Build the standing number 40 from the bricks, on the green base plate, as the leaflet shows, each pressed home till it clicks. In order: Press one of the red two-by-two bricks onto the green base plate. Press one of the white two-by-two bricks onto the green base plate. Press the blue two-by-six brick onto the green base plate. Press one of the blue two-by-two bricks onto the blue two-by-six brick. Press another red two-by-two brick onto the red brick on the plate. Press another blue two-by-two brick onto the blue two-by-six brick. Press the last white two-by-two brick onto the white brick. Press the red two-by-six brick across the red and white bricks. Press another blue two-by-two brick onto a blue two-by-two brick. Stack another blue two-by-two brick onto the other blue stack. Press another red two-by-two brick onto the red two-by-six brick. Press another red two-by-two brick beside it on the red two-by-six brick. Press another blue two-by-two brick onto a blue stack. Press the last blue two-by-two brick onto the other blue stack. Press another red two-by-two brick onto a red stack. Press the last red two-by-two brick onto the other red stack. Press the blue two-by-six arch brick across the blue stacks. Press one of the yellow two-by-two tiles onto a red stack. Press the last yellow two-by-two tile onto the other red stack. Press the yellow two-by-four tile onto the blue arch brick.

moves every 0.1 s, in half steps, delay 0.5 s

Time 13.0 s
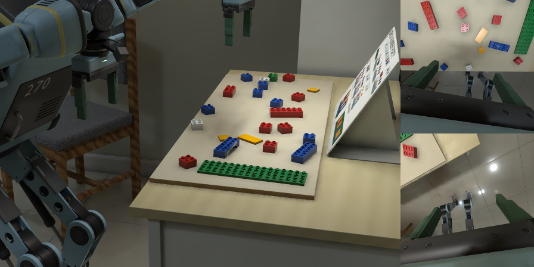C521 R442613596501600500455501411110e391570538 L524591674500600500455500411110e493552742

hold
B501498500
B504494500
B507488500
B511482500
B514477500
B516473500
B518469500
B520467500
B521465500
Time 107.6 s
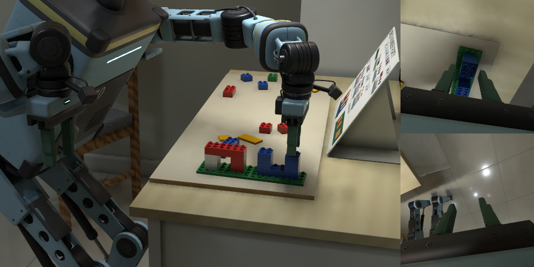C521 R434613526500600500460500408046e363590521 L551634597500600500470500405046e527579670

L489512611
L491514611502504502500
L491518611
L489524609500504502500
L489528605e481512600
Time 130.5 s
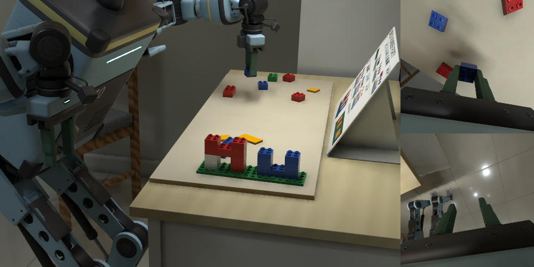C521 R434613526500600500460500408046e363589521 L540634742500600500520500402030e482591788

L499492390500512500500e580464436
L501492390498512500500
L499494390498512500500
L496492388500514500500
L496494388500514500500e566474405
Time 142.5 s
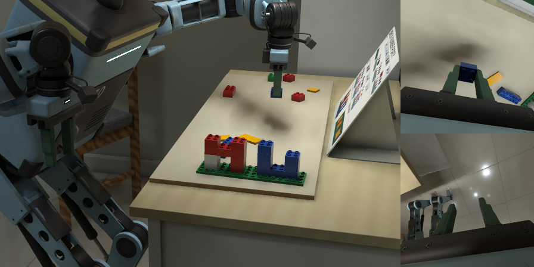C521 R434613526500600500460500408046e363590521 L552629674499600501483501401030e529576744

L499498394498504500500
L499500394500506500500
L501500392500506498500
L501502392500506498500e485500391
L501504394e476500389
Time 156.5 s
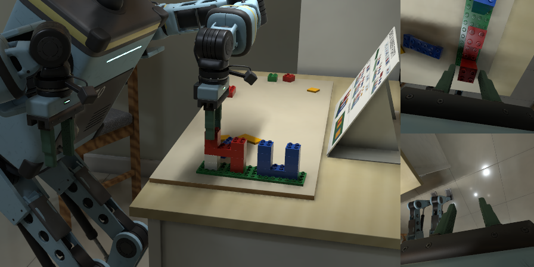C521 R434613526500600500460500408046e363590521 L506632607500600500470500404046e531571680

L539478600500488500500e519484605
L539488604500486500500e514488613
L539494606500484500500
L539498606502482502500
L539498606502482502500
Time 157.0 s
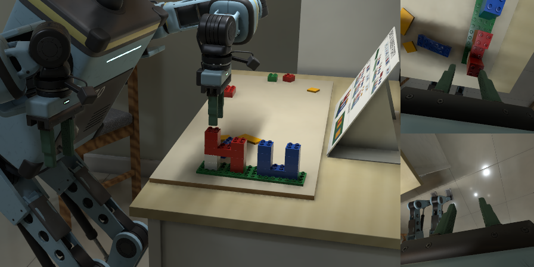C521 R434613526500600500460500408046e363590521 L510624617500600500475500403046e533567691

L539500606502482500500e485512611
L539502604500482500500e475510610
L539502604500480500500e467512608
L539502606502480500500
L541504605502480500500
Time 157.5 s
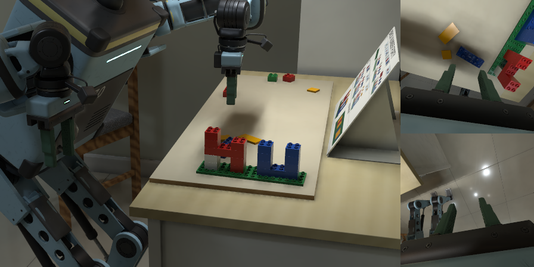C521 R434613526500600500460500408046e363590521 L521622645500600500490500400046e534567722

L541506603502478500500
L539506606502478500500
L539506606500478500500e441520578
L539508604500478500500
L541508603502478500500
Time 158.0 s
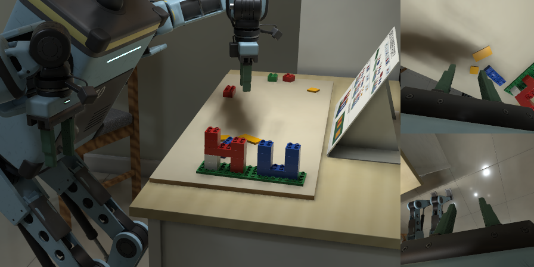C521 R434613526500600500460500408046e363590521 L532622674500600499509499400046e525572751

L539510606502478500500
L541510605500478500500
L539512604500478500500
L539512604502478500500
L539512604502478500500
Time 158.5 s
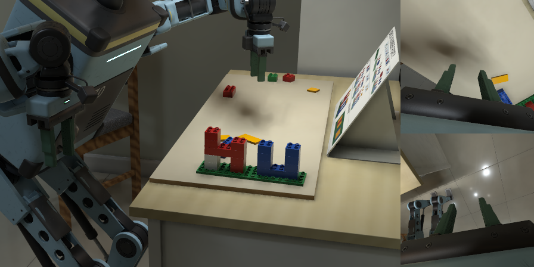C521 R434613526500600500460500408046e363590521 L542624702500600500529500404046e510579771

L539514604502478500500
L539514604502478498500
L539514604502480498500
L539516604500480500500
L539518604500482500500
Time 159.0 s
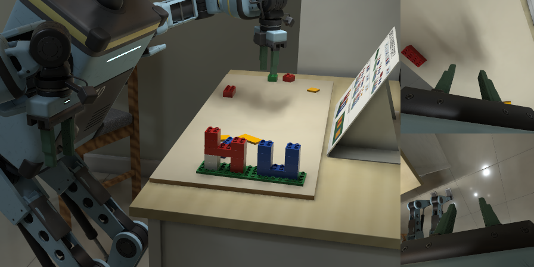C521 R434613526500600500460500408046e363590521 L553627730499600499548500412046e497585781

L541520603502482500500
L541522601502482498500
L539524600502484498500
L539526598502486500500
L538528592502486500500
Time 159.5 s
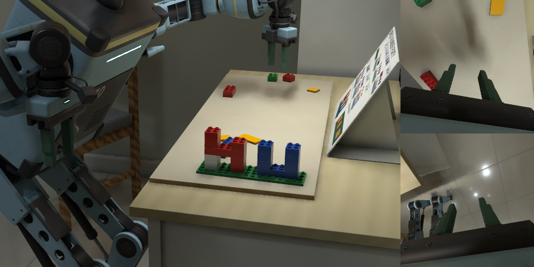C521 R434613526500600500460500408046e363590521 L564631759499600499564500423046e492587784

Re500500498 L533532578502488498500e535494478
Re500500498 L526532562502490498500e533494478
L519530541e527498482
L512528523502496498500
L507516508
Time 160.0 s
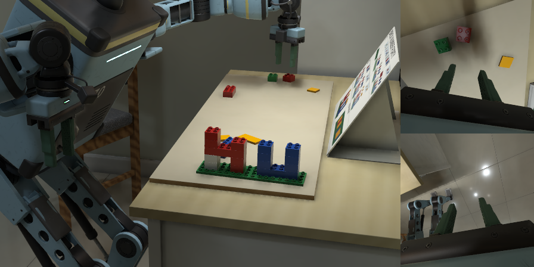C521 R434613526500600500460500408046e363590521 L575638786499600499575500434046e498587781

L502506502
hold
hold
L502520498498502502500
L502538498
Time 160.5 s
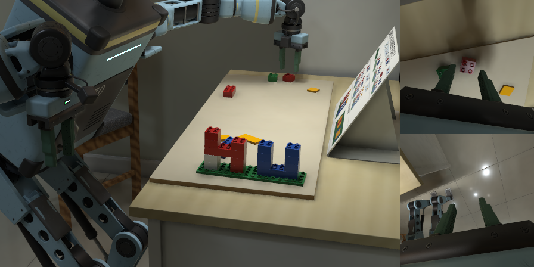C521 R434613526500600500460500408046e363590521 L579646796500600500579500438046e504587777

L502534498
L500520500
L500510500
hold
hold
L500498500500500500460
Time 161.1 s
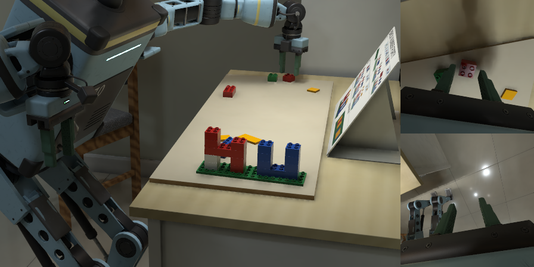C521 R434613526500600500460500408046e363590521 L579651796499600499578500438046e505588776

L500498500500500500460
L500500500500500500463
hold
hold
hold
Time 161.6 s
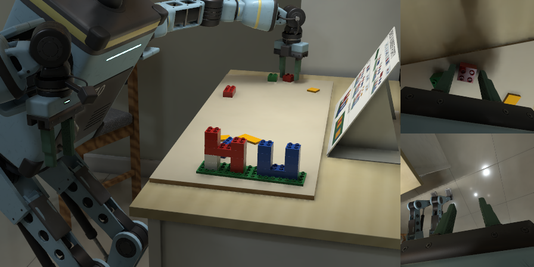C521 R434613526500600500460500408046e363590521 L579653796499600499578500438044e505588776

L498476494500502500500
L495454482498506500500
L485444453498508500500
L477446423500510500500
L474454406500514500500
L471464398500516500500
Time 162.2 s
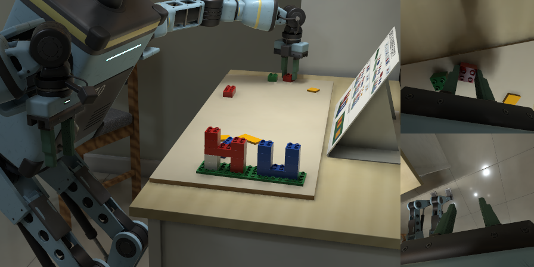C521 R434613526500600500460500408046e363590521 L579652795499600499578500437030e505588776

L471470394498516502500
L471474394498516502500
L469478392498518502500
L468480390498520500500
L468482390498520500500
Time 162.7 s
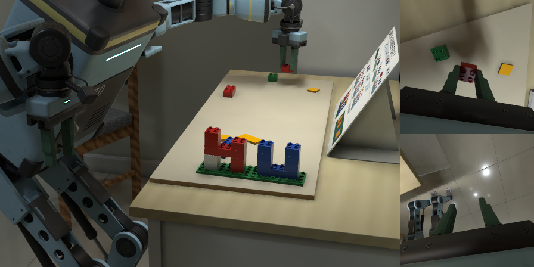C521 R434613526500600500460500408046e363590521 L574638778500600500571500430030e496586782

L468486390500520502500
L468486390500520502500
Re500500498 L469486392498522502500e533488478
L469486392498522500500e538486473
Re500500498 L469488392498522500500e544484467
